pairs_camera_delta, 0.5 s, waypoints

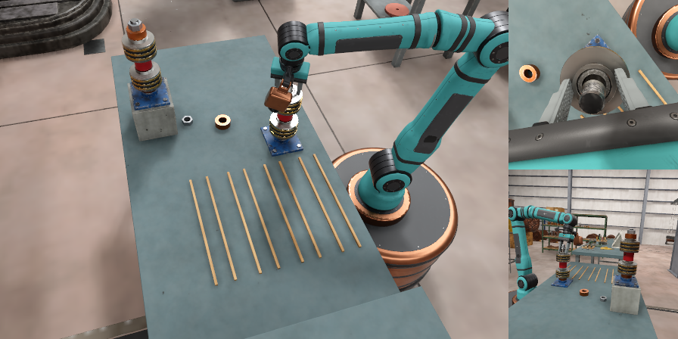R 110 -260 1318, 2 40 92, 98 19 -10, 58. Camera 1111, 4 -62 -79

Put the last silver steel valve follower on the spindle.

position x=+0 y=+1 z=+1 grip=+26
